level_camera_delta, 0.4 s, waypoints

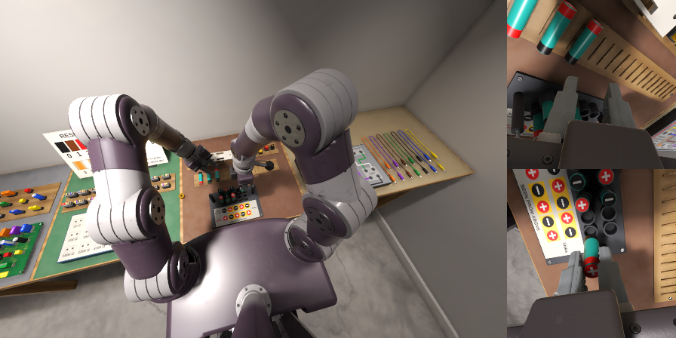R -41 600 298, -7 100 -2, -23 1 97, 17. L -183 640 396, 38 92 8, 69 -34 63, 30. Base. Camera 742, 0 85 52, 100 0 0

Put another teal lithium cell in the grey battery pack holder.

R504535497502500492496 L501531522503546538500 B500500500
